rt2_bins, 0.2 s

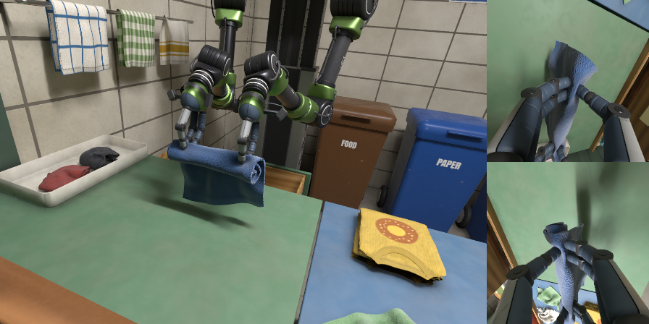R 604 -88 1002, 31 0 -95, -95 0 -31, 6, tips 0 -19 146, 12 3 147, -12 5 147. L 605 68 1002, 30 4 -95, 94 13 31, 7, tips 0 19 145, 12 -4 147, -12 -5 147. Base. Camera 1179 264 1273, -86 -29 -43, -36 93 8

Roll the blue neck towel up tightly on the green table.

0 128 128 129 128 128 128 255 128 128 128 128 128 128 128 128 128 128 128 128 128 128 128 255 128 128 128 128 128 128 128 128 128 128 128 128
